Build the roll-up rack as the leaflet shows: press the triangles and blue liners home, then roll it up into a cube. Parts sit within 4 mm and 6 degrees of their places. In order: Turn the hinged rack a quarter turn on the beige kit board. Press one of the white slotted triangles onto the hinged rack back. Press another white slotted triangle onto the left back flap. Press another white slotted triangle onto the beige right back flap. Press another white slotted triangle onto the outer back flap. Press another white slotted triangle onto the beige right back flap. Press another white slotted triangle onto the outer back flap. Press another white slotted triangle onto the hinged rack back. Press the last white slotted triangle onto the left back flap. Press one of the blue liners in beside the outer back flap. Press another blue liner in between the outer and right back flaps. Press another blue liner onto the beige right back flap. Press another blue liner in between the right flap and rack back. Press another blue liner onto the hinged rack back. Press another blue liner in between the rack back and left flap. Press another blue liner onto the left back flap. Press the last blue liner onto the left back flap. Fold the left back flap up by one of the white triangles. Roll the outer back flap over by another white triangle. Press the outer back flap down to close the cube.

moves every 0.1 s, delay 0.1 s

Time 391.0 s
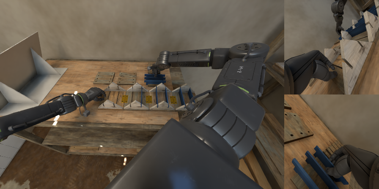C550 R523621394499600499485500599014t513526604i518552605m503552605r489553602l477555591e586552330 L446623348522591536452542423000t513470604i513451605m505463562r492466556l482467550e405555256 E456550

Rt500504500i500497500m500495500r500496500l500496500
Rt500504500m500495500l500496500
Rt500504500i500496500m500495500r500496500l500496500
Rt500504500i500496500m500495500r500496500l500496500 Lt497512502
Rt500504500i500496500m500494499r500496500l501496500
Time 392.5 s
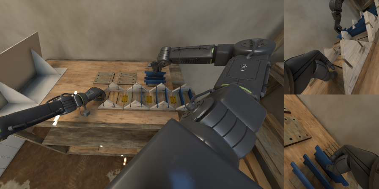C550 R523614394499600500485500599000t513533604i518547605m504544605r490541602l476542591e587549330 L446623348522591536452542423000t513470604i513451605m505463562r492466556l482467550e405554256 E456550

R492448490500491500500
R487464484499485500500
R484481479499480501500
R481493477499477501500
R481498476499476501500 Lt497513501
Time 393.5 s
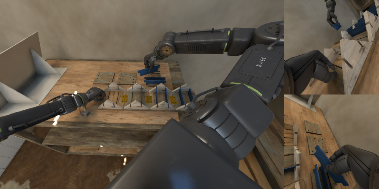C550 R510597378499600498437501578000t514533604i518547605m504544605r490541602l476542591e589536325 L446624349522591536452542423000t513470603i513451605m505463562r492466556l482467550e406555256 E456550

R480499475499476502500
R480499475499476502500 Lt497512503
R480499475499476501500
R480500475499476501500
R480500475499476501500
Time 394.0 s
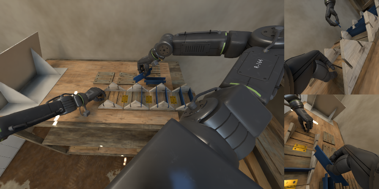C550 R502597368498600496414501551000t514533604i518547605m504544605r490541602l476542591e589539326 L446623349522591536452542423000t513470604i513451605m505463562r492466556l482467550e405555256 E456550

R480500475499476501500 Lt497512502
R480499475499476501500
R480499475499476501500
R480499475499476501500
R480499475499476501500
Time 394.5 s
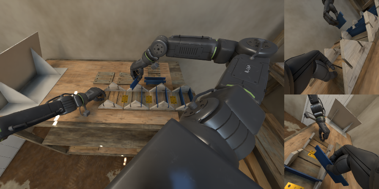C550 R494597358499600494402500519000t514533604i518547605m504544605r490541602l476542591e586548330 L446623349522591536452542423000t513470604i513451605m505463562r492466556l482467550e406555256 E456550

R481501475499476501500
R482508478499478501500
R484515481499482501500
R489520487499488501500
R495521492
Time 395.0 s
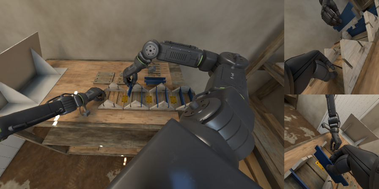C550 R486600349499600493401499487000t514533604i518547605m504544605r490541602l476542591e580563335 L446623349522591536452542423000t513470604i513451605m505463562r492466556l482467550e406555256 E456550

R499515496
hold
Rt499509497m500497499r499500500
hold
hold
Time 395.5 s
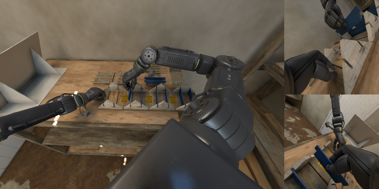C550 R486605348499600492401498484000t513533604i518547605m504544605r489541602l476542591e579566335 L446623349522591536452542423000t513470604i513451605m505463562r492466556l482467550e406555256 E456550

hold
hold
Rr501498499
hold
R499500499
R499502500501499500500
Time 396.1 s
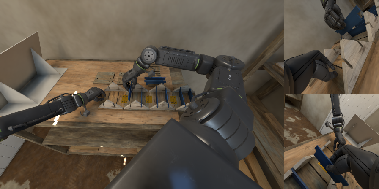C550 R486605348499600492401498484000t513533604i518547605m504544605r490541602l476542591e579566335 L446623349522591536452542423000t513470604i513451605m505463562r492466556l482467550e406555256 E456550

R499506500502498501500
R499509501501498502500
R499510500r500499500
R499509500499499501500
R499507500
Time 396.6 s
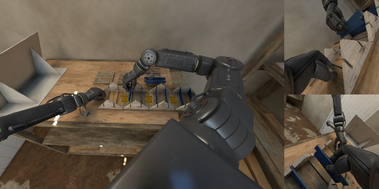C550 R485608348498600493402497482000t513533604i518547605m504544605r489541602l476542591e579566335 L446623349522591536452542423000t513470604i513451605m505463562r492466556l482467550e406555256 E456550

hold
R500502501
R500501501501500500500
R500501500503500500500
R500502498505500500500
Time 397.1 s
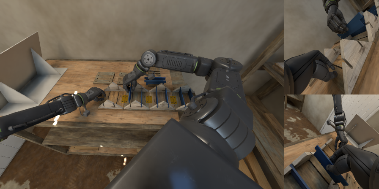C550 R485610349498600493402496482000t513533604i518547605m504544605r489541602l476542591e579567335 L446623349522591536452542423000t513470604i513451605m505463562r492466556l482467550e406555256 E456550

R500503497506500500500
R500505497506500500500
R499507497
R499507498
R499506499
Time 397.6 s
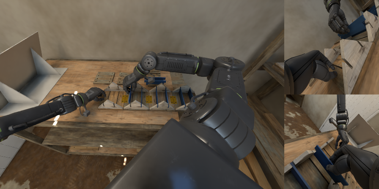C550 R485612349498600500402498481000t513533604i518547605m504544605r489541602l476542591e580566334 L446623349522591536452542423000t513470604i513451605m505463562r492466556l482467550e406555256 E456550

hold
R500502499
hold
R500500499
hold
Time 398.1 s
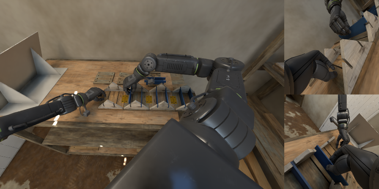C550 R485613348498600500402498481000t513533604i518547605m504544605r489541602l476542591e580567334 L446623349522591536452542423000t513470604i513451605m505463562r492466556l482467550e406555256 E456550

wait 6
R501501499500500504500
R503502499500499507500
R503503499500499507500
R502503499
R502502499
R503501499
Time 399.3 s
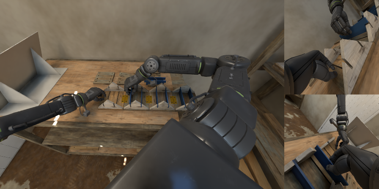C550 R486614348491600500402491481000t513533604i518547605m504544605r489541602l476542591e582563333 L446623349522591536452542423000t513470604i513451605m505463562r492466556l482467550e406555256 E456550

R503501499r501498499
R501503499500500499500
R500505499500500497500
R499507499500500494500
R498508499500500494500
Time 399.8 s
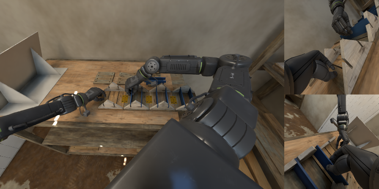C550 R487615348491600500402492481000t513533604i518547605m504544606r490541602l476542591e582563333 L446624349522591536452542423000t513470604i513451605m505463562r492466556l482467550e406555256 E456550

R498508499500500495500 Lt496513502
R499508499
R500507499
R500506499
R500504499
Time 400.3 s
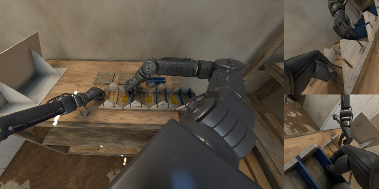C550 R487619348497600500402498480000t513533604i518547605m504544605r490541602l476542591e580568333 L446623349522591536452542423000t513470604i513451605m505463562r492466556l482467550e406555256 E456550

hold
hold
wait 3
Rt502521491i499488495m500493497r500497498
R499501499t505535478i498479489m500489494r501495497
R499504499t507542467i498474484m501486491r501493496
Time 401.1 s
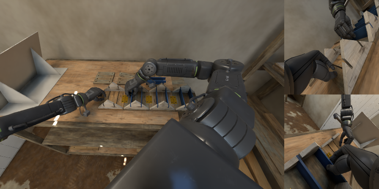C550 R487620348497600500402498480000t513534604i517546605m504544605r490541602l476542591e580568333 L446623349522591536452542423000t513470604i513451605m505463562r492466556l482467550e406555256 E456550

R499507499 Lt497513502
R500510499t506542467i497473484m503487493r501494497l500499500
R500511499
R500512499t506541467m502486492
Rt507542465i498474484m502485491r501495498
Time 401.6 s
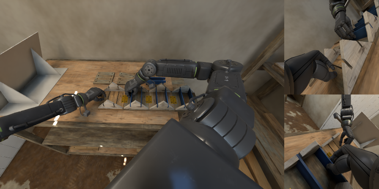C550 R486621349497600500402497480000t515535603i518546605m503543605r490540601l476541591e580569334 L446624349522591536452542423000t512470604i513451605m505463562r492466556l482467550e405555256 E456550

hold
Lt498513502
hold
hold
Lt499513502
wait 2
R500505499 Lt499514502
R500501498t504535476i499480489m502489494r500496498
R500500498t501513494i500493497m501496498r500499499
Rt500499500i500501500m501500500r500501500l500501500
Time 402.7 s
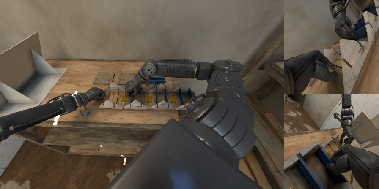C550 R486621349497600500402497480000t516535603i517545605m502542605r490540602l476541591e580569334 L446624349522591536452542423000t513470604i513451605m505463562r492466556l482467550e406555256 E456550

Rt500499500i500501500m500501500l500502500 Lt498513503
Rt500499500i500502500m500502500r500502500l500503500
Rt500499500i500502500m500502500r500503500l500503500
Rt500495500i500505500m500507500r500508500l499506500
Rt498494500i500506500m500508500r500509500l500510500
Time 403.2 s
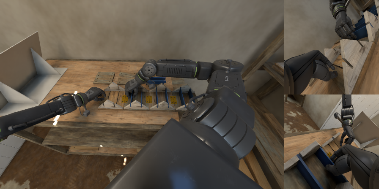C550 R487621348497600500402497480002t515532604i518549605m503545605r490542601l476544591e580568333 L446623349522591536452542423000t513470604i513451605m505463562r492466556l482467550e406554256 E456550

Rm500506500r500508501l500508500
Ri500501500l500506500 Lt497513502
R499498500m501501500l501503500 L500503498
R499491500r500501500 L500495498
R499480499t499500501 L499485499
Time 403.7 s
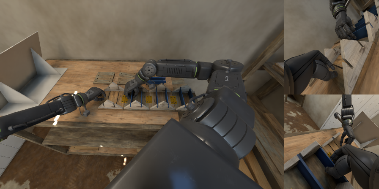C550 R487621348498600500402498480014t514526604i517553605m503552605r490552602l476554591e580568333 L446623349522591536452542423000t513470605i513451605m505463562r492466556l482467550e406554256 E456550

R500463499 L499467499
R501451499500501500500 L499451497t500501500
R506451504500507500500 L497441491500498500500t502492498
R512460509500514500500 L491441483499496500500t502492498i500497500
R516475514500520500500 L481455470499492500500t501499498i499492500
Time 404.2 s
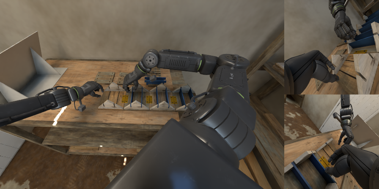C550 R487607349498600500402498483014t513526605i517553605m504553605r490553602l477555591e582562333 L445610348522591536452542423009t511479606i513451605m505463562r492466556l482467550e405542253 E456550

R517487517500523500500 L472471457498489499500
R517495518500524500500 L465484448498486499500
R517498518500524499500 L462490443497485499500
R519499519500524499500 L462492442497485500500
R520499519500524500500 L462493442497485500500
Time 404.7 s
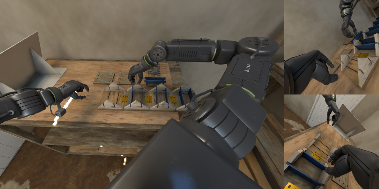C550 R494601356498600500401498514014t513526605i517553605m504553605r490553602l477555591e587546329 L434597332516591537466540415011t512478604i513444605m505463562r492466556l482467550e392535233 E456550

R520499519500524500500 L462493442497485500500
R519499519500524500500 L462493443497484500500
R519500518500524499500 L462493443497484500500
R518500518500524499500 L462493443496484500500
R519500518500524499500 L462493442496485500500
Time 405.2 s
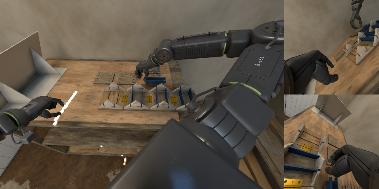C550 R502600365498600500412498548014t513526605i517553605m504553605r490553602l477555591e589536325 L417593308508593537486537408012t512478604i512444605m505463562r492466556l482467550e384537205 E456550

R519499519501525500500 L461494443496485500500
R519499519501525500500 L462494443497484500500e511514432
R519499519500525500500 L462494443497484500500e515526432
R518499519500524499500 L461494442496484500500
R518499519500524499500 L461493442496485500500
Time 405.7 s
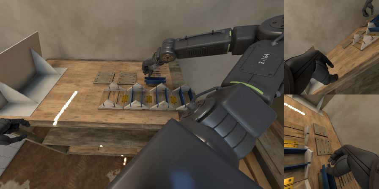C550 R510600373499600500434499575014t513526605i517553605m504553605r490553602l477555591e590532324 L401590285500594534507534406012t512478604i512444605m505463562r492466556l482467550e387540177 E456550

R519499519500524499500 L461493443496485500500
R519499519500524500500 L462493443496484500500
R519500519500524500500 L461493443497484500500
R518504519500524499500 L461494443497484500500
R516517516501520499500 L462494445497485500500
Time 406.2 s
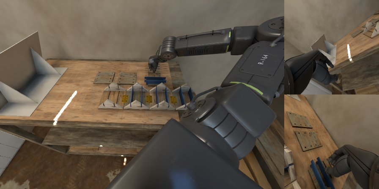C550 R518600382499600500464500593014t513526605i517553605m504553605r490553602l477555591e590534324 L384587262493595529528530409012t512478604i512443605m505463562r492466556l482467550e398552153 E456550

R512531512501516499500 L464494448496486500500
R508535507 L471495458497488500500
R504530503500505500500 L479497469497491500500
R502519500 L488498482
hold
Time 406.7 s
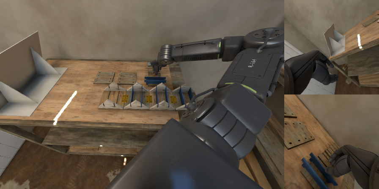C550 R522611387500600500485500599014t513526605i517553605m504553605r490553602l477555591e588541328 L370584243488596524545527415012t512478604i512443605m505463562r492466556l482467550e409561143 E456550

L498500496
hold
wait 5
R501500500
R502500500 L501499500
hold
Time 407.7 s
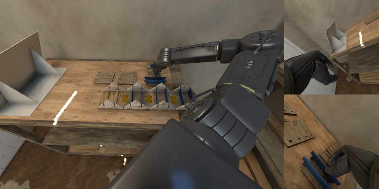C550 R523613387500600500485500599014t513526605i517553605m504553605r490553602l477555591e588543328 L369584241488597523546526415012t512478604i512443605m505463562r492466556l482467550e410561142 E456550

hold
hold
R501507499
R501515499
R501521498
R501521499
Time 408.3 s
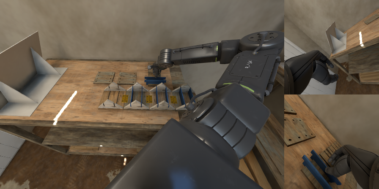C550 R523615387500600500485500599014t513526605i517553605m504553605r490553602l477555591e588543329 L369584241488597523546526415012t512478604i512443605m505463562r492466556l482467550e410561142 E456550

R501515499
hold
hold
Rt500503500i500499500m500498500r500497500l500498500
Rt500506500i500497500m500495500r500495500l500496500
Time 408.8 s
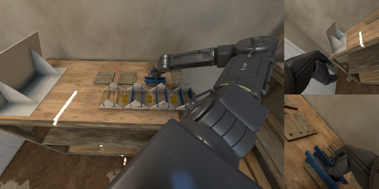C550 R523621387500600500485500599014t513526605i517553605m504553605r490553602l477555591e588547329 L369584241488597523546526415012t512478604i512443605m505463562r492466556l482467550e410561142 E456550

Ri500497500r500495500
Rt500506500i500496500m500495500r500495500l500496500
Rt500505500i500496500m500495500r500495500l500496500
Rt500505500i500496500m500495500r500495500l500496500
Rt500502499i500501500m500497500l500495500
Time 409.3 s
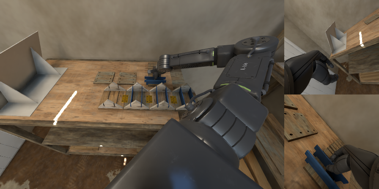C550 R523621387500600500485500599002t513533605i517549605m504547605r490546602l477549591e588547329 L369584241488597523546526415012t512478604i512443605m505463562r492466556l482467550e410561142 E456550

Rt500507497i500499499m500500499
Rt501511495i500496498m500499498
Rt501514495i500494498m500498498
R500498499t501512495m500497498r500497499
R500491499t501511496r500497498
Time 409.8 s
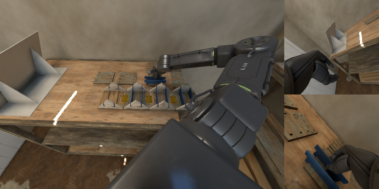C550 R523621387500600500485500599000t513535604i518549605m503546605r490544603l477544591e588547329 L369584241488597522546526415012t512478604i512443605m505463562r492466556l482467550e410561142 E456550

R500480499
R501463499
R500450498500499500500t500511496
R495445495500496500500
R489448491500491500500
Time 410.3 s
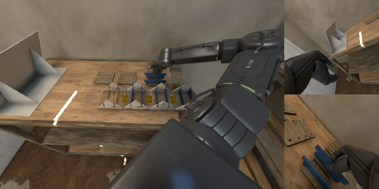C550 R523611387500600500485500599000t513535604i518549605m503546605r489542602l477544591e589541327 L369584241488597522546526415012t512478604i512443605m505463562r492466556l482467550e410561142 E456550

R482464487499485501500
R477481483499480501500
R473494481499477501500
R472498480499476501500
R471499480499476501500
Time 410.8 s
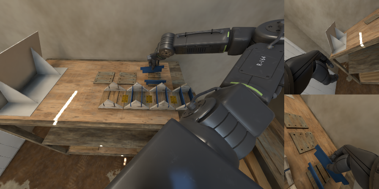C550 R515597382500600499464501593000t513535604i518549605m503546605r489542602l477544591e589536326 L369584241488597523546526415012t512478604i512443605m505463562r492466556l482467550e410561142 E456550

R471500479499476501500
R471500479499476501500
R471500479499476502500
R471499479499476502500
R471499479499476502500
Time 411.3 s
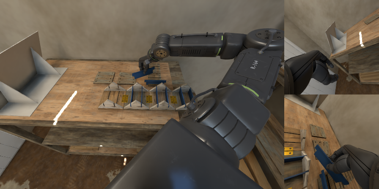C550 R503597373499600498434501576000t513535604i518549605m503546605r489542602l477544591e588542329 L369584241488597523546526415012t512478604i512443605m505463562r492466556l482467550e410561142 E456550

R471499480499476501500t499511496i499493497r500499500
R471500480499476501500
R471500480499476501500
R471500479499476501500
R471499479499476501500
